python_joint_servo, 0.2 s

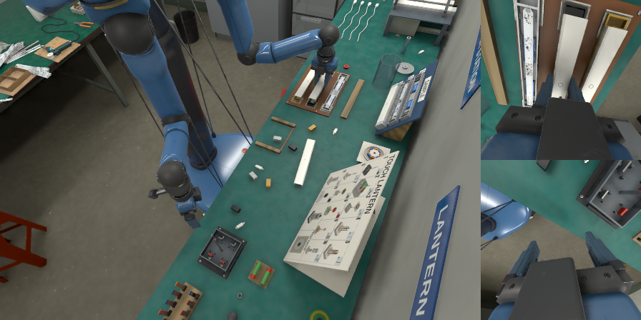R joints 48 -11 127 0 -113 -90, 268 -424 68, 3 -4 -100, 67 -74 5, 94. L joints 19 2 110 0 -112 -109, 419 331 45, 0 0 -100, -100 0 0, 32. Torso joints 599. Base. Camera 670 -611 908, -36 42 -83, 86 49 -12
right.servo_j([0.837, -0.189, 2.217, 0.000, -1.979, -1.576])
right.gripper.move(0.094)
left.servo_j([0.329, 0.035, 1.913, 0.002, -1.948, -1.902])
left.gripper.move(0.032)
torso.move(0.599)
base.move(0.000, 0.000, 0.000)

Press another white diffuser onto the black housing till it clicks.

left.servo_j([0.328, 0.032, 1.894, 0.001, -1.927, -1.901])
left.gripper.move(0.022)
